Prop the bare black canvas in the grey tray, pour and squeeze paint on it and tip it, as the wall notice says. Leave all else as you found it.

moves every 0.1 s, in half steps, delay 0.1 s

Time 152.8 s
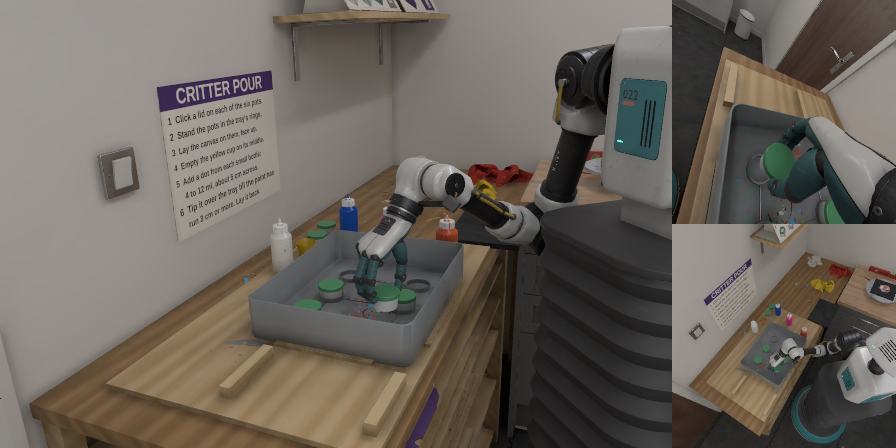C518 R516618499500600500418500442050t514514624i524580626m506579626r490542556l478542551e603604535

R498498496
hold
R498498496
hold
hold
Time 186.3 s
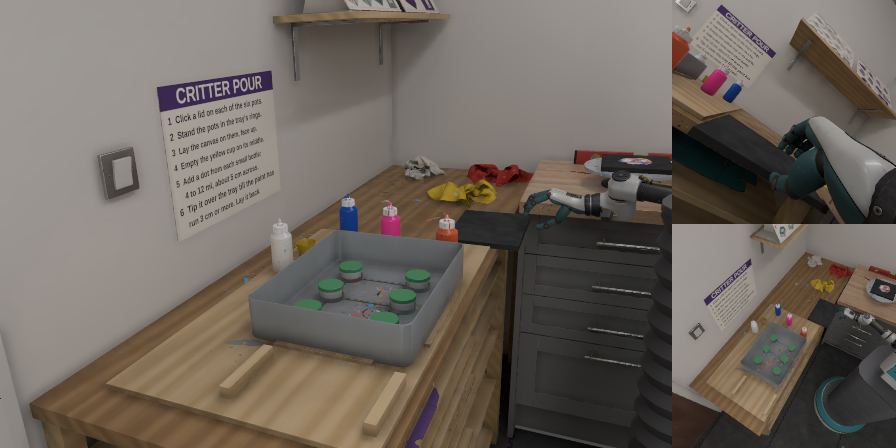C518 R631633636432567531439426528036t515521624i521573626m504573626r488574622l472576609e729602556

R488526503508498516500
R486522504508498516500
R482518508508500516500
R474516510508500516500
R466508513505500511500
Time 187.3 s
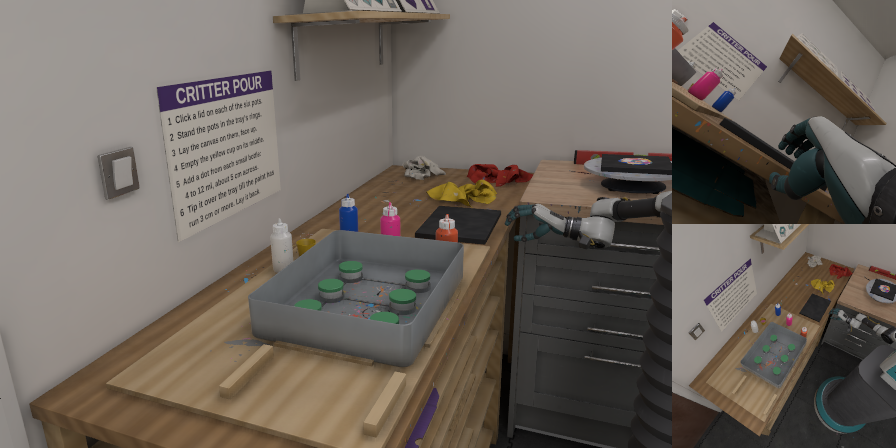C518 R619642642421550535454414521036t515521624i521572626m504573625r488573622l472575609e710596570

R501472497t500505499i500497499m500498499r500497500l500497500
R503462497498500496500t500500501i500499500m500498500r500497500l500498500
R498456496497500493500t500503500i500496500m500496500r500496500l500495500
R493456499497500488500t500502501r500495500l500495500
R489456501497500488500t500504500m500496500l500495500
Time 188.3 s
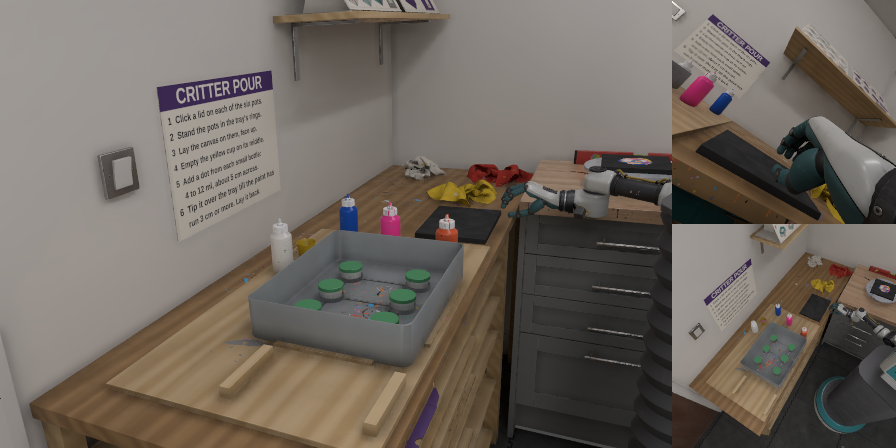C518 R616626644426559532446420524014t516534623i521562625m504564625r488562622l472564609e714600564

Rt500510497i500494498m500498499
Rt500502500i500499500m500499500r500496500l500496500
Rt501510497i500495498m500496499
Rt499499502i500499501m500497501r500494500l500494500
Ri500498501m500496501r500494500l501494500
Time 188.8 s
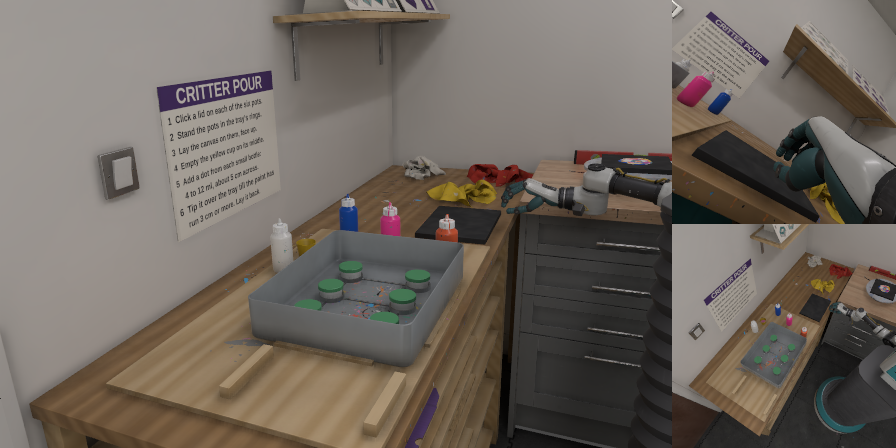C518 R616625644427560533445420525005t516539622i521558624m504560625r488558622l472560609e714600563

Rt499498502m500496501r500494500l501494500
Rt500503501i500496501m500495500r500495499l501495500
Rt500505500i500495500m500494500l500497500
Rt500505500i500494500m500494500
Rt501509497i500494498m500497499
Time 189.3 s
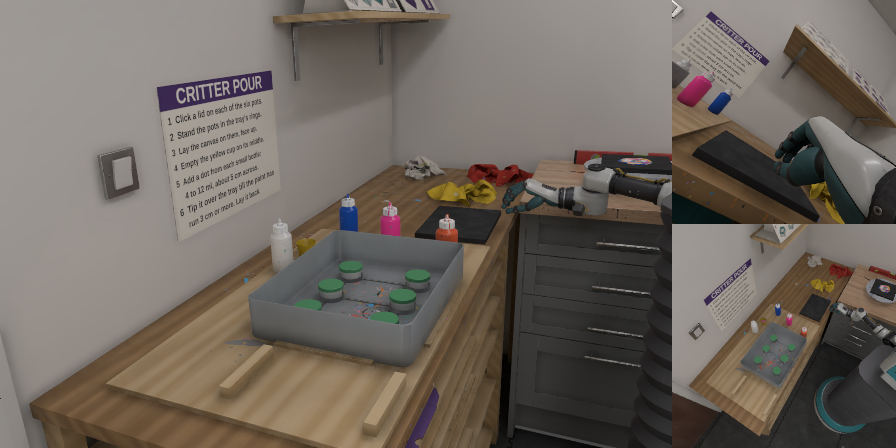C518 R616625644427560533445420525000t515539625i521555626m504554626r488551621l473553609e714600563

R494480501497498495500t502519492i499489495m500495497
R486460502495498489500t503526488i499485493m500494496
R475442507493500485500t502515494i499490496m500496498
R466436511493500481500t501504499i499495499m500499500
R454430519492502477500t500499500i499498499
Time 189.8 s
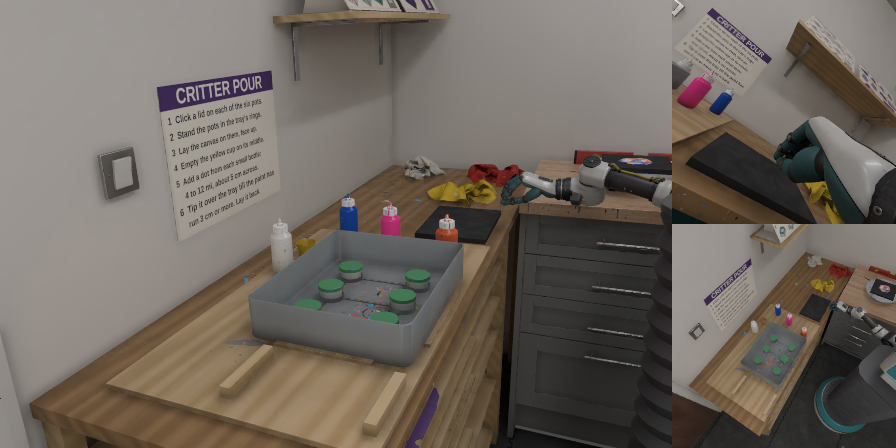C518 R613618645432567530439425527000t515546623i522553626m504551625r488551621l472553609e707600562

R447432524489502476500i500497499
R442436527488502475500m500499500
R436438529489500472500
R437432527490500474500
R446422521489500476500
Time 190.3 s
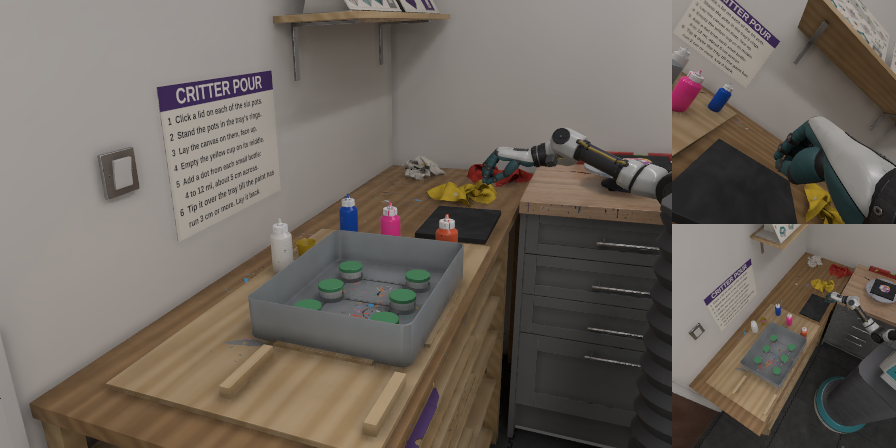C518 R600605651446581524426441533000t514543624i522552626m504551625r488551621l472553609e689592568

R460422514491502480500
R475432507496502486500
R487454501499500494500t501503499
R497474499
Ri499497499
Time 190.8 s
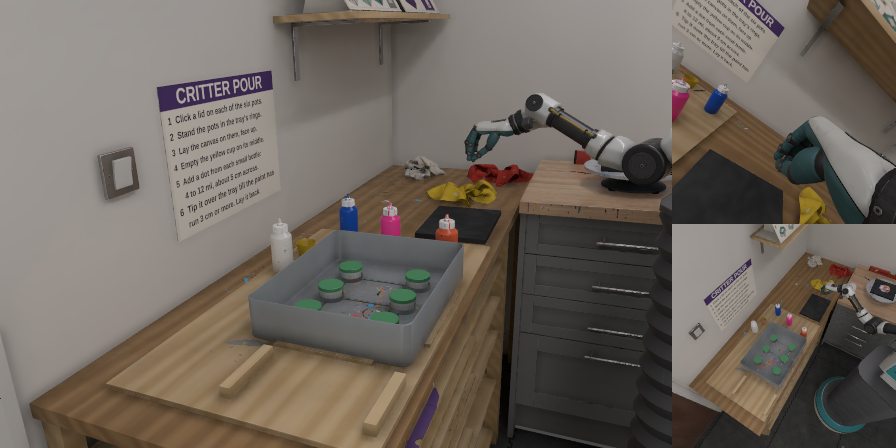C518 R591589655458589519419454536000t514543624i522552626m504551625r488551621l472553609e674579575

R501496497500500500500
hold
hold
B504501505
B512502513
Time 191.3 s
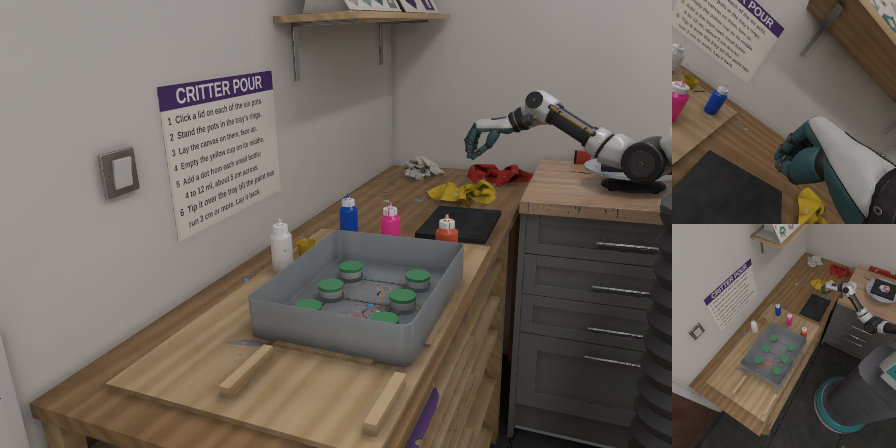C518 R592588655459589518419455536000t515543624i521552626m504551625r488551621l472553609e674579575

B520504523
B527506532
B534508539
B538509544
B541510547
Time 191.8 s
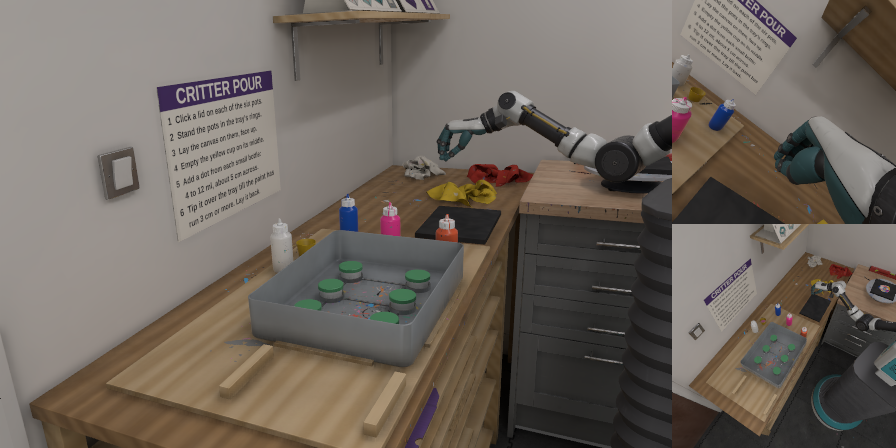C518 R563588651457589514415454527000t515543624i521552626m504551625r488551621l472553609e650578582

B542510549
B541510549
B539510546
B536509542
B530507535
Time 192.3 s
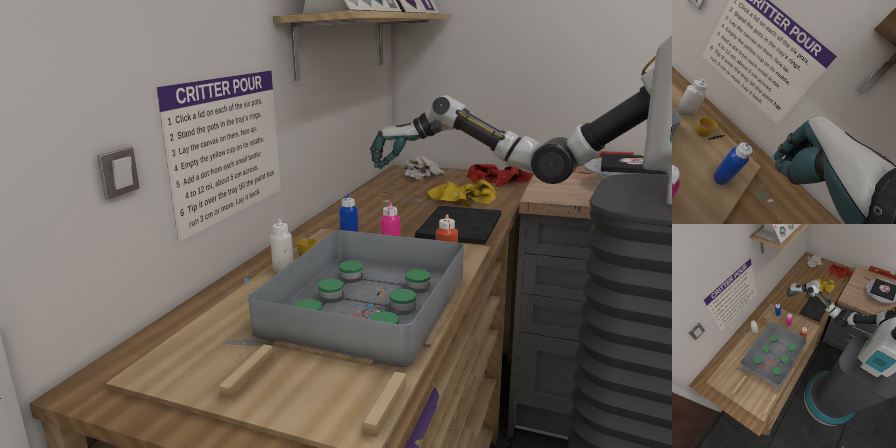C518 R520589639455589506412455513000t515543624i521552626m504551625r488551621l472553609e622579585

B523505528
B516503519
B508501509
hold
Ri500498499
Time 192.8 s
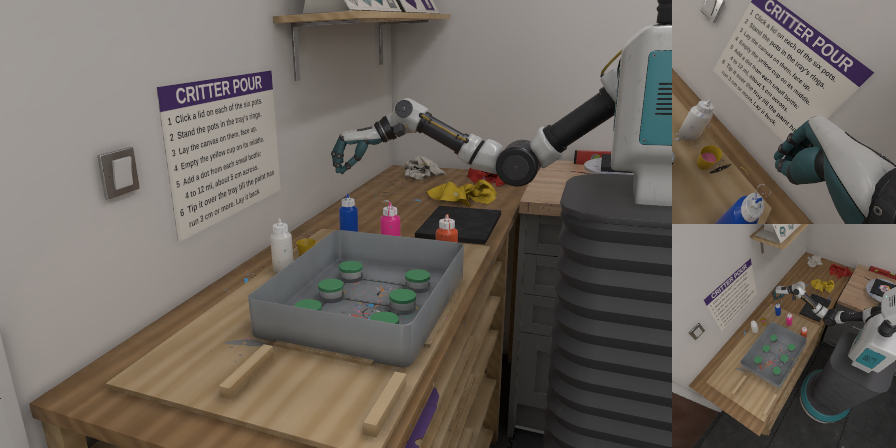C518 R498589630455589502411455505000t515543624i521552626m504551625r488551621l472553609e604579585

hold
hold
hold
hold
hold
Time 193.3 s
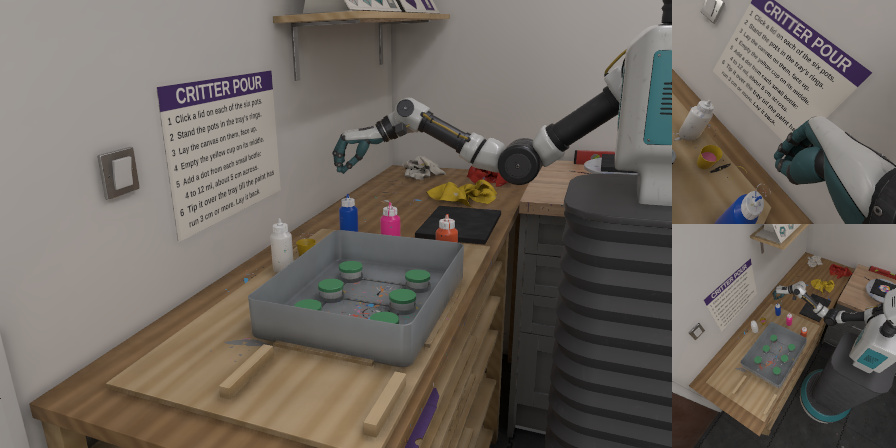C518 R498588630455589502411455505000t515543624i522553625m504551625r488551621l472553609e604578585

hold
R525506511499504494500
R546520529496508486500t500497500i500502500m500505500r499505501l499505501
R571534549494510478500t500482502i500516502m500514501r499514502l497516502
R586540557494512472500t500469501i500528501m499526501r500530501l499525501
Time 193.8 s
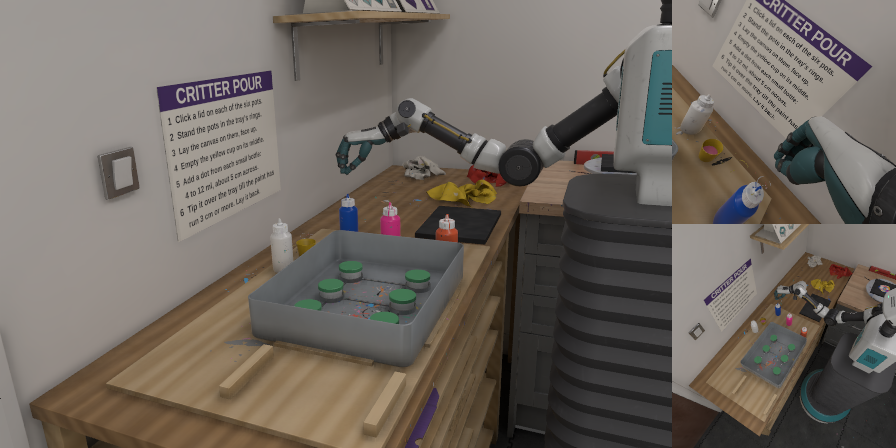C518 R504591634460592502409460509000t515542624i522554625m504553625r487553622l472555610e608581588

R595544562493514470500t500469500i499526500m500527500r500525500l501526499
R597546563492514468500t500481499i499518498m501519499r501516499l502518498
R597548563492514468500m501511499r501509499l502511498
R595546564492516468500
R595546564493516470500
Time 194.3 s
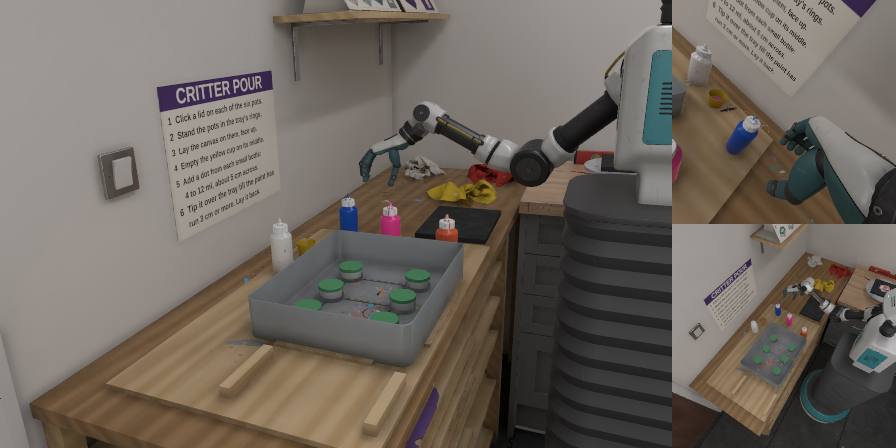C518 R526603649483598500404483520057t515510624i521583625m504582625r487581622l472584610e617582597

R595546564495514469500
R595546564495514469500
R595546562493514470500
R593546563493514470500
R587542559494514472500
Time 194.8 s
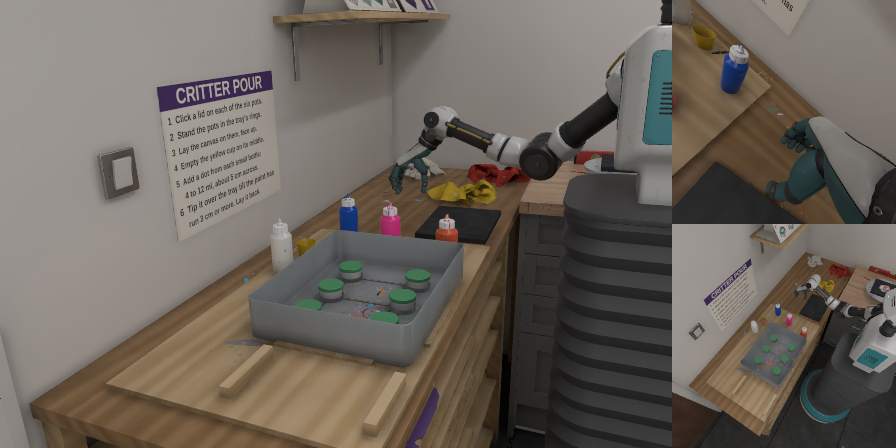C518 R551616666508599494406510533059t515510624i521584625m504584625r488585622l473587609e625580606

R570532547496512478500
R549522530497508484500
R526510514
hold
hold
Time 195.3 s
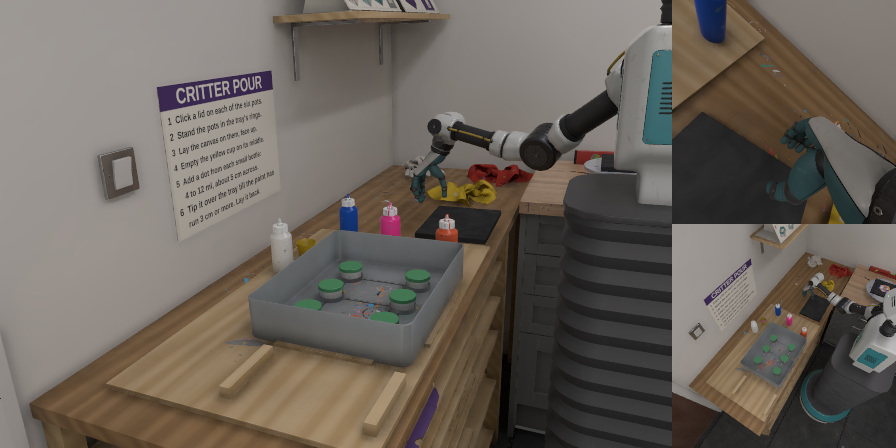C518 R567624677525596489412527540059t515510624i521584625m504584625r488585622l473587609e627576612

hold
hold
hold
R502494495
hold
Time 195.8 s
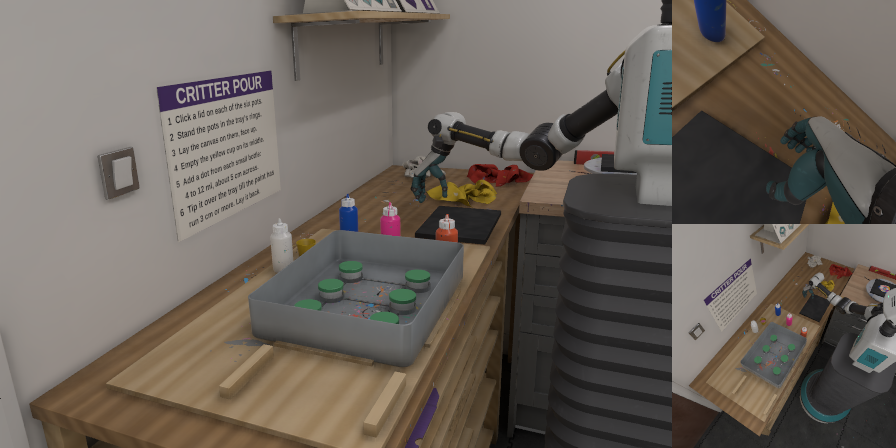C518 R567624677525596489412527540059t515510624i521584625m504584625r488585622l473587609e627576612

hold
hold
R503518497
R505542496499498498500
R508554494
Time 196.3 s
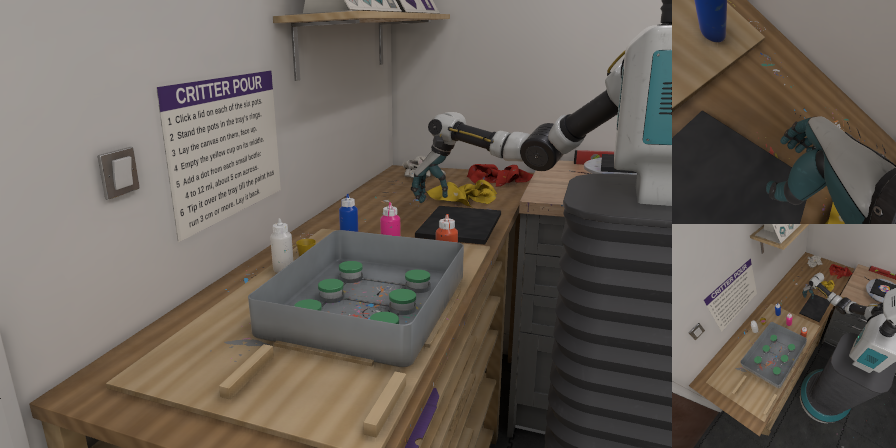C518 R568626676525596489412527540059t515510624i521584625m504584625r488585622l473587609e627576611

R506548495
R508538494
R511526491
R521512484
R529502478
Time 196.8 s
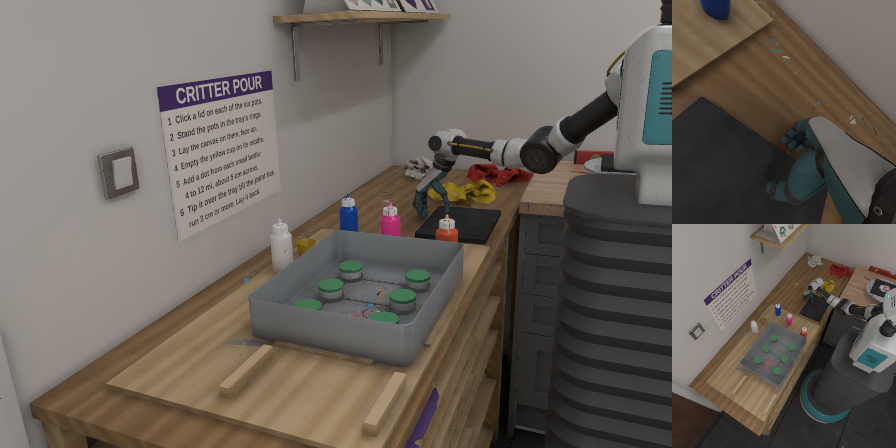C518 R569637675526596488412528539059t515510624i521584625m504584625r488585622l473587609e627578610

R536496473
R539498469
R540498466
R539496469i500497500m500497500r499499499
R539496469
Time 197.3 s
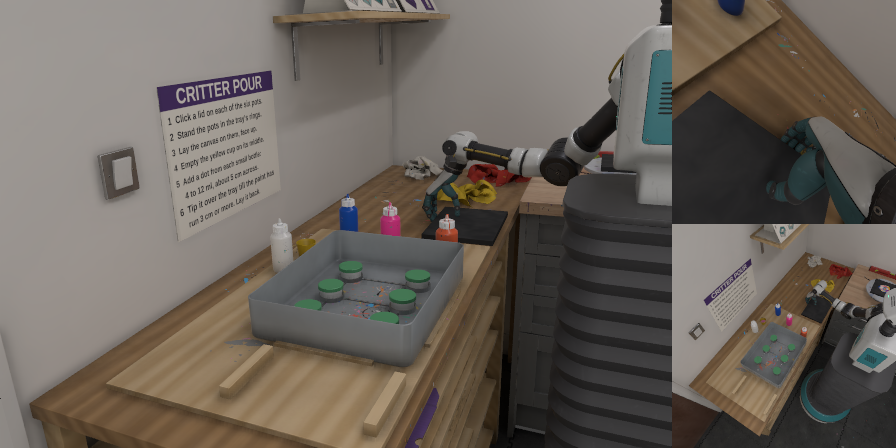C518 R577637670525596489412527539062t515510624i521586625m504587625r488586622l473587609e640586608

R537498470i500496501m500496500
R537498470r500499500
R537498470
R538498472i500496500m500496500
R534498473
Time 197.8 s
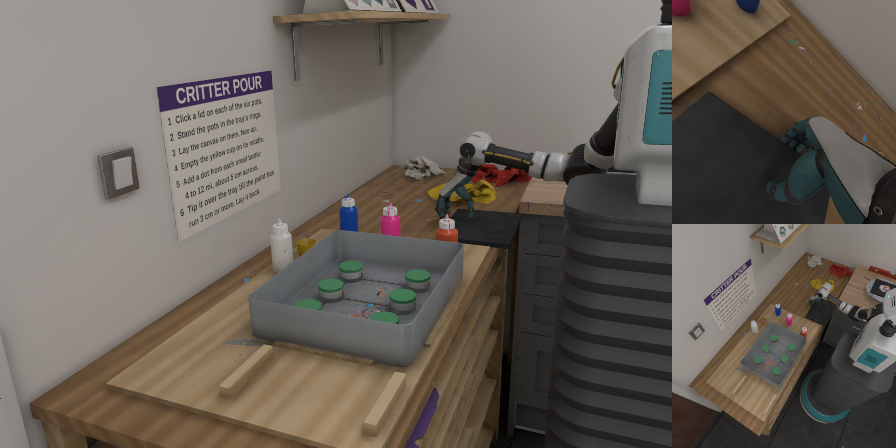C518 R586637662525596489412527539061t515510624i521585626m504585625r487585621l473587609e657590607

R522498481
R509492491500500500500t500506500i500500499m500498499r500494500l500494500
R502472499502500504500t501503500i500499500r500495500l500495500
R504450500504500509500t501512499i500495499m500496499
R519430493508500518500t502522496i500487499m500493499r500497500l500498500
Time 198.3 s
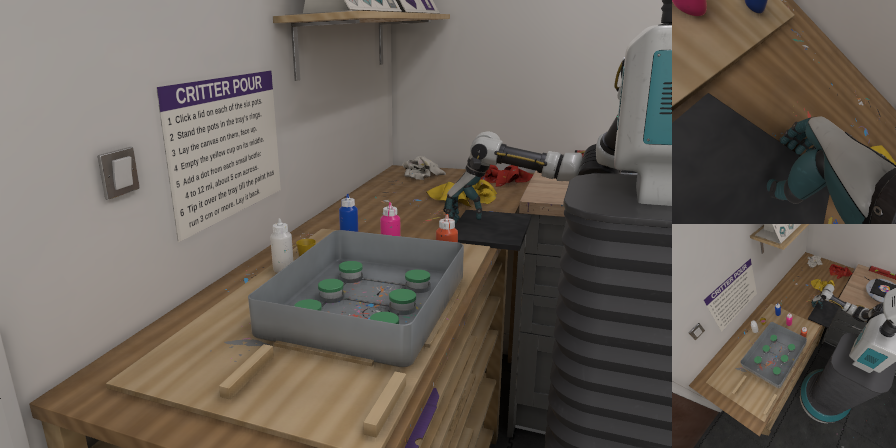C518 R590634660524597490412526539055t515513624i521584625m504583625r487580621l473582609e665588608

R534420487511502524500t502530493i500483498m500490499r500497500l500497500
R537424481511502524500t499500501i500496501m500496501r500495500l500495500
R531436481509502520500i500500501m500497501r500495500l500495500
R518452483505500515500m500499501
R505474487502498510500t500493501m500497500
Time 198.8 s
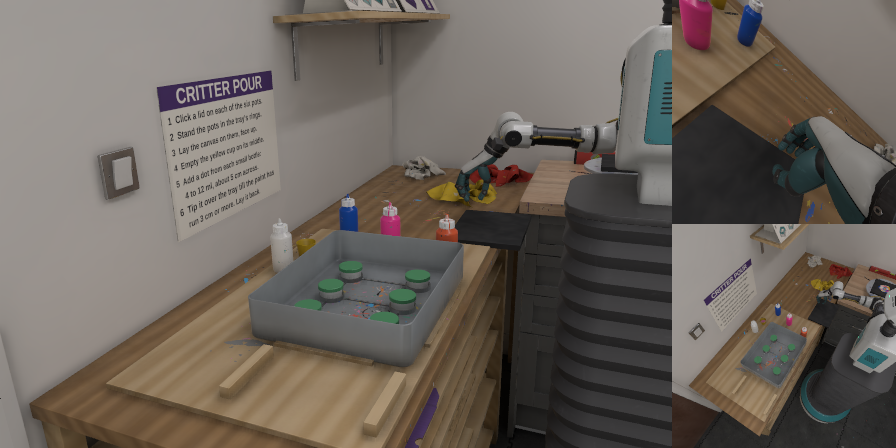C518 R597618658506600499409506542034t515525624i521573625m504575625r487574621l473576609e693563621

hold
R497498497
hold
hold
hold
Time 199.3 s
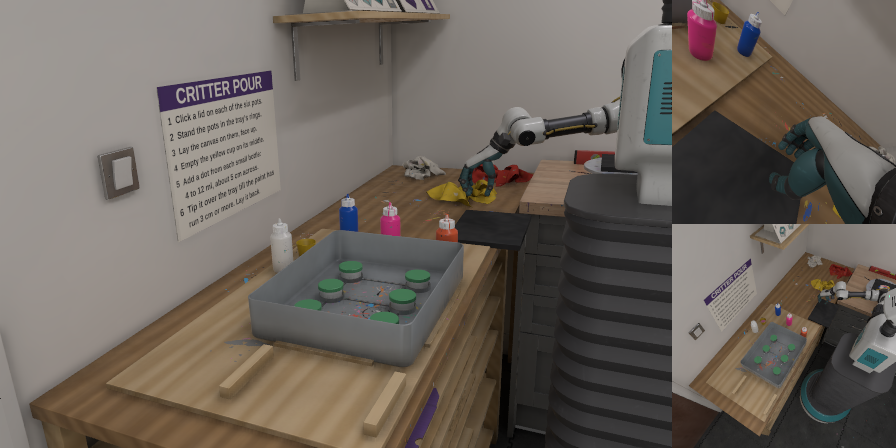C518 R597616656503600499409503541037t515521624i521573625m504573625r487573621l473575609e694557623

hold
hold
R498498501
hold
hold
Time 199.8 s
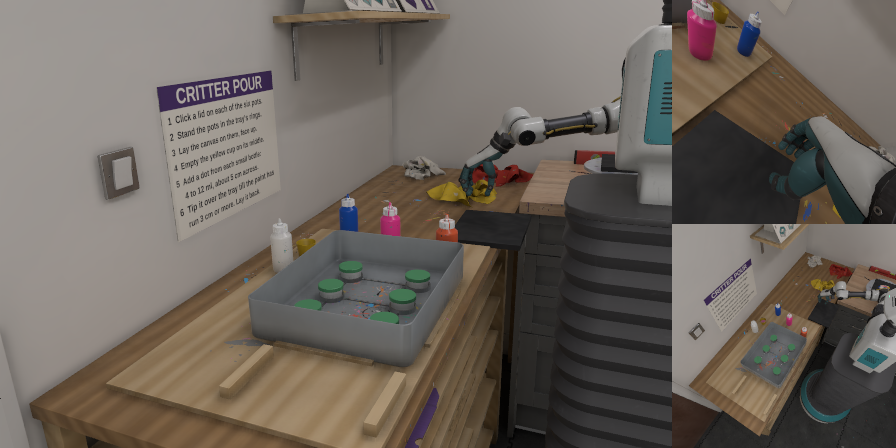C518 R597616657503600499409503541037t515521624i521573625m504573625r487573621l473575609e694558623

R499498498
hold
hold
R487498486502496508500
R470498472503488521500
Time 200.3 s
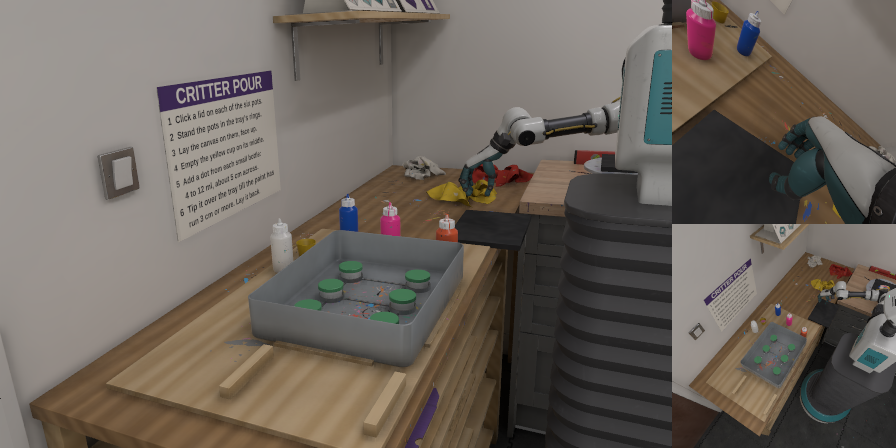C518 R597616657503600499409503541037t515521624i521573625m504573625r487573621l473575609e694558623

R452500452505478535500
R438502441508472547500
R432504432509468553500
R430504433509468553500
R440504446509474544500
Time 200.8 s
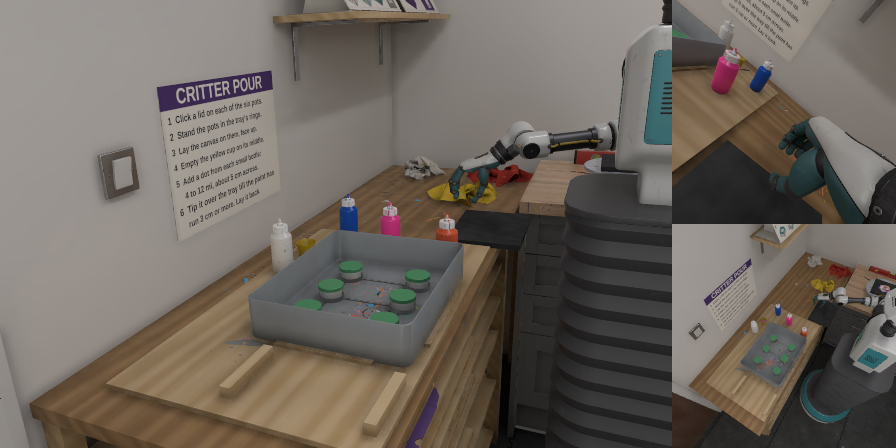C518 R584617646472596501407473523037t515521624i521573625m504573625r487573621l473575609e696569615

R456502461506482532500
R474500477502488519500
R488498488
hold
R499498498500500500500
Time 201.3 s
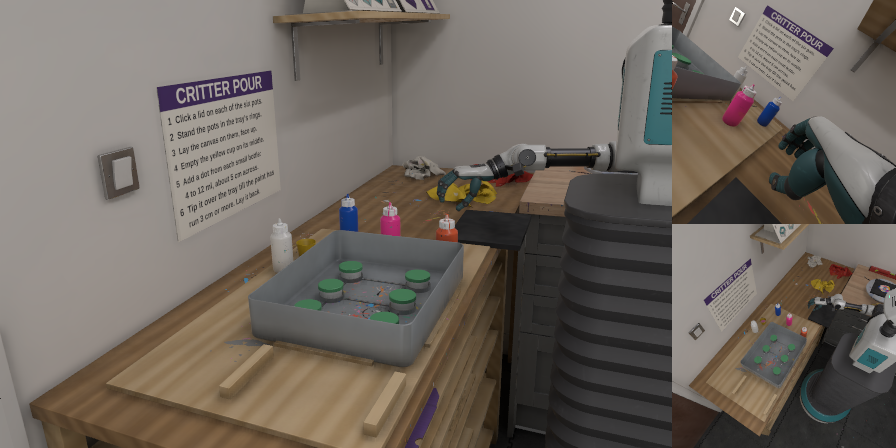C518 R573617637450586499414450508037t515521624i521573625m504573625r487573621l473575609e693581607

hold
hold
B500500498
B498501490
B496503477
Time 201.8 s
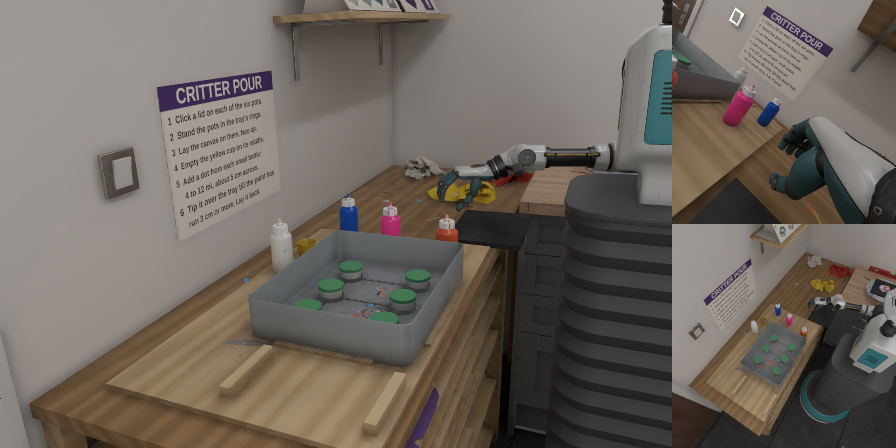C518 R574617637449586499414450508037t515521624i521573625m504573625r487573621l473575609e693581607

B493505463
B491507450
B490509440
B489510432
R498496496 B488510427
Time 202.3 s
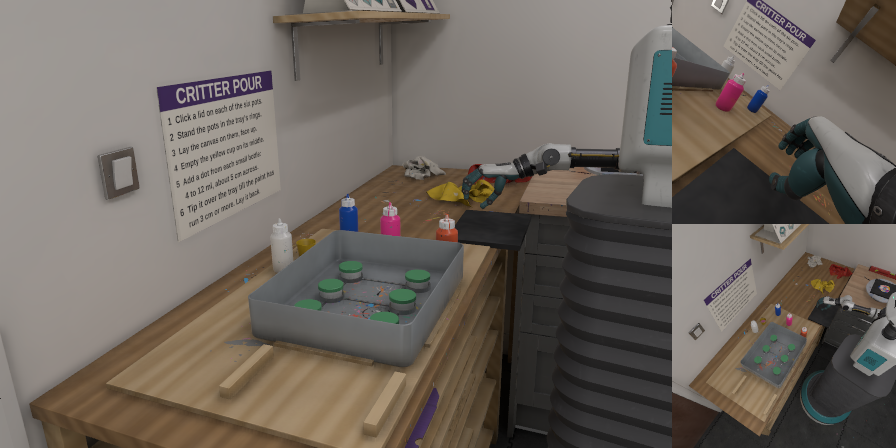C518 R595618642450586507416450521037t515521624i521573625m504573625r487573621l473575609e708581594

B487510426
B488510429
B489509435
B490508442
B492506453
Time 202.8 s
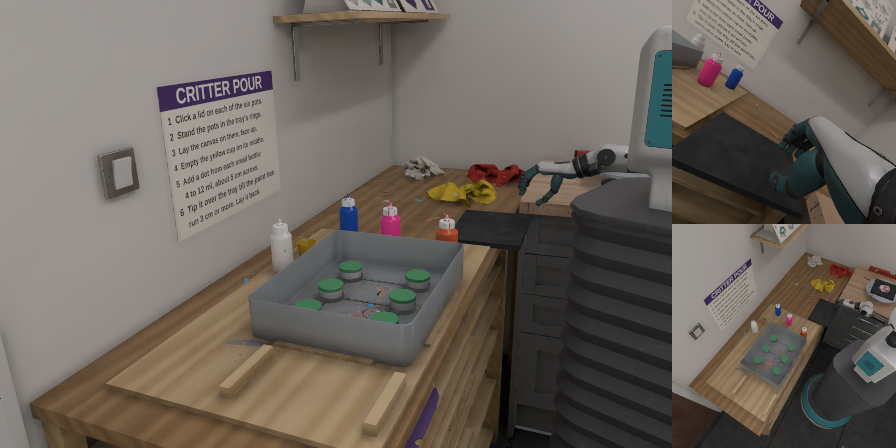C518 R634617642453586520425450542037t515521624i521573625m504573625r487573621l473575609e731580566

B494505466
B497503480
hold
hold
hold
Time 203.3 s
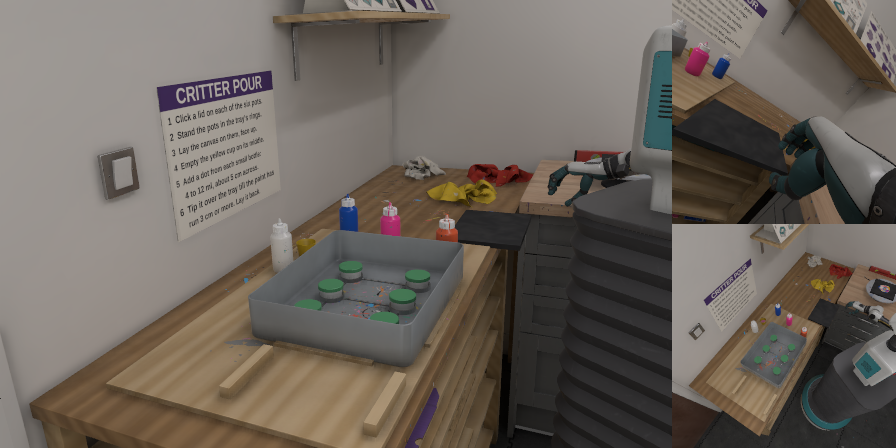C518 R650617639456586525430449550037t515521624i521573625m504573625r487573621l473575609e738581553

hold
hold
R481508493505494506500
R463522491510488513500
R451532489515484517500
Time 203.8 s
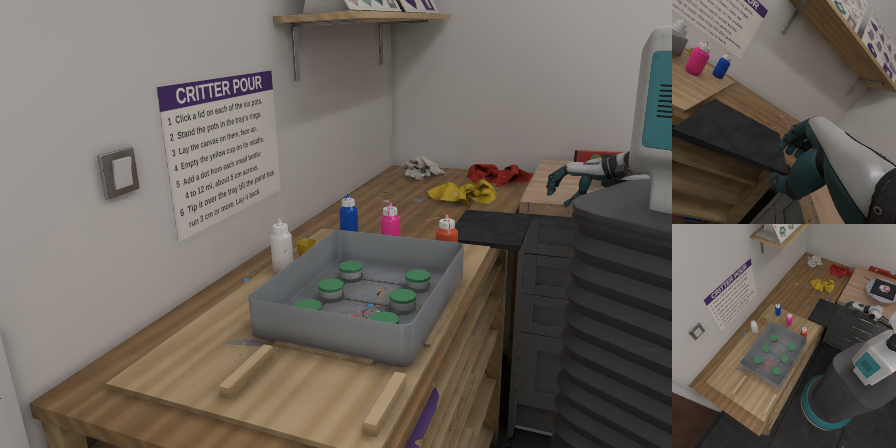C518 R648619639453585525430447547037t515521624i521573625m504573625r487573621l473575609e735584553

R448532488517482518500
R450530488517484518500
R457522489514486516500
R470512492509490511500
R485504496
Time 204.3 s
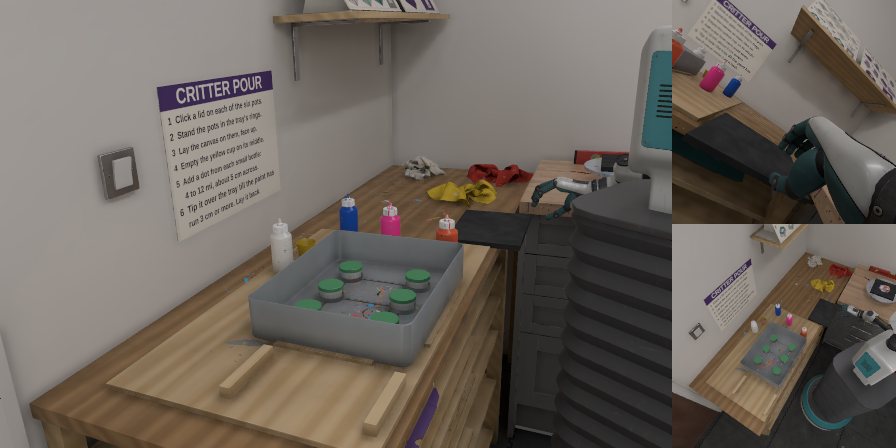C518 R636626636438573528434432531037t515521624i521573625m504573625r487573621l473575609e726590553

hold
hold
hold
R490526502503500507500
R480556505508500518500
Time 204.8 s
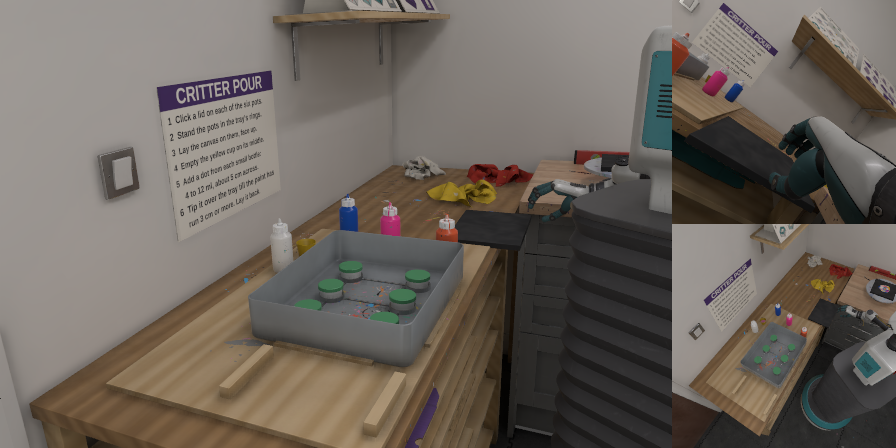C518 R635627636436572528434430529037t515521624i521573625m504573625r487573621l473575609e726590553

R473566508512500525500
R475556512513500529500
R473540513512500525500
R470526512509502520500
R464510512505500511500
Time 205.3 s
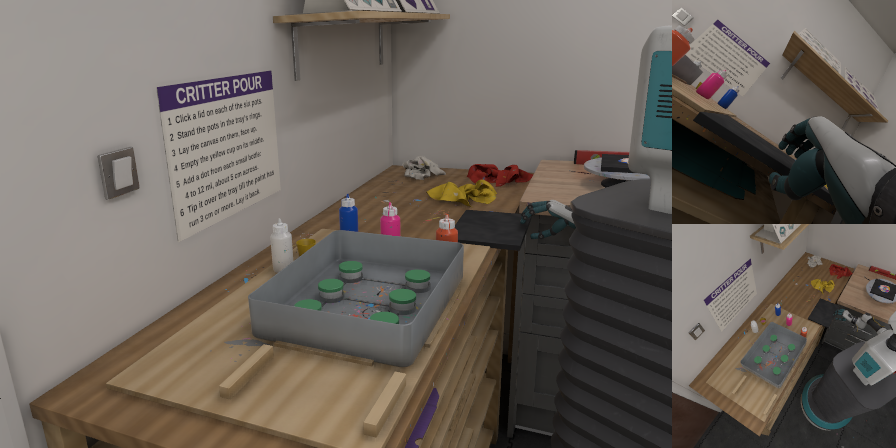C518 R628640639423553534451415522037t515521624i521573625m504573625r487573621l473575609e707597559

R463502515
R461498516502500499500
R465496514r500498500l500498500
R477490508t500507499i500496499m500499500
R492480502t500500501i500496500m500497500r500497500l500497500
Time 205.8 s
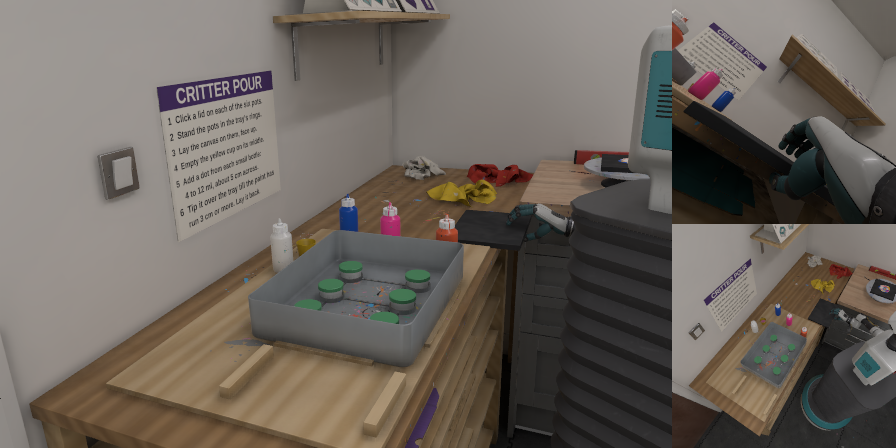C518 R619641643421550536454414520037t515520624i521573625m504573625r487572621l473574609e698597562

R499468498t500508499i500497500m500499500r500496500l500496500
R501458497498500496500t501516497i500494499m500497499
R497456499496500491500t502526493i500491497m500496498
R494454501495500489500t502523493i500491497m500495498l500499500
R490454502495500489500
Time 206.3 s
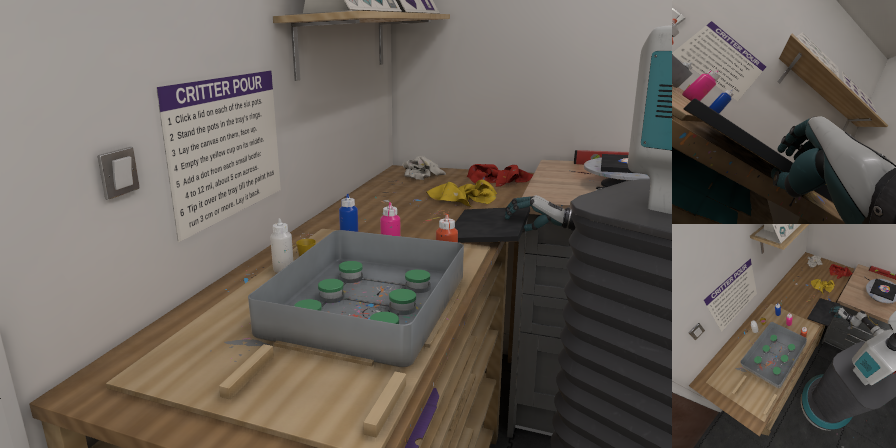C518 R619635643422553535452415522021t516531623i521565624m504569624r487568621l472570609e703597560

R489454501495500489500t501515494i500493498
R489458501496500491500t501516494i499489498m500496500r500498500l500498500
R492464502t502517494i499487497m500494500r500495500l500495500
R496476500i499486496r500495500l500495500
Rt502519493i500485496m501493499r500494500l500494500
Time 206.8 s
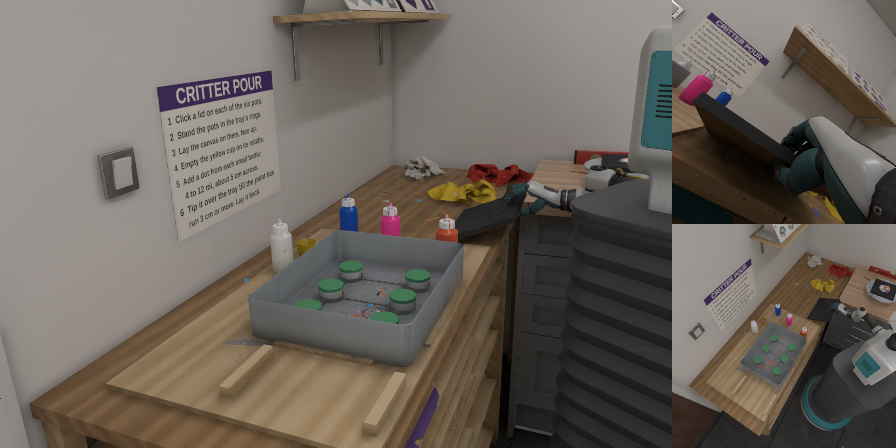C518 R617626644427560533445420525012t516536622i520563624m504565624r487566621l472568609e706598558

Rt502521492
Rt502522491r501495499l500497500
Rt502524490i499486495m500494498r501497499l500498500
hold
hold
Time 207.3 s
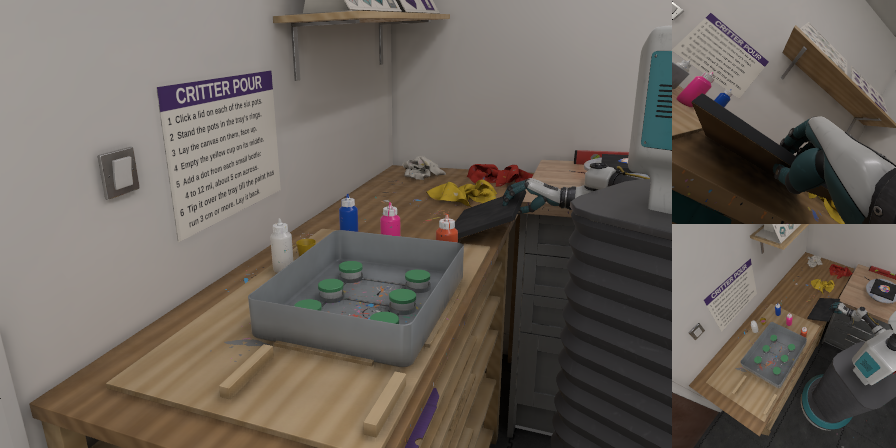C518 R617625644427560533446420525012t516535623i521561625m504562624r488562622l472562609e706598558

R489474501497500493500
R480452505493500485500
R469432510492500482500
R465432514493500479500
R456432518493502479500
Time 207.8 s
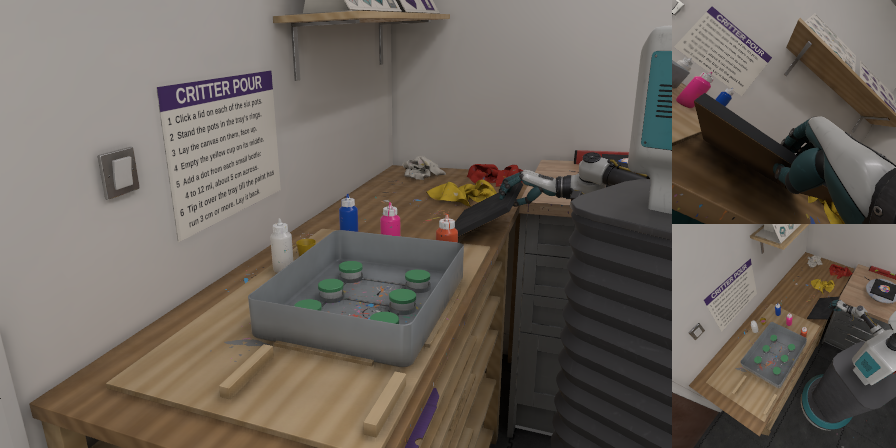C518 R613617646433568529438427527011t515535623i520561625m504562624r488562621l472561609e699599558

R448436522490502478500
R439434526488502475500t503523491l501498500
R436432529487502473500
R439422526490502474500
R448414522492502477500
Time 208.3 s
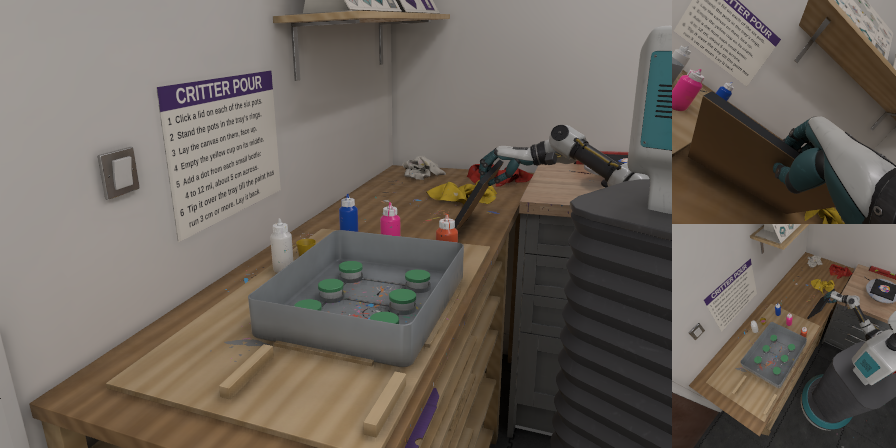C518 R601604651447582523425442533010t516536623i520561625m504561624r488561621l472562610e680598565

R464416512494500483500i500484494r500499500
R478428506496500491500t500522490r500498499l499500500
R491456500498500496500
R499478498
hold
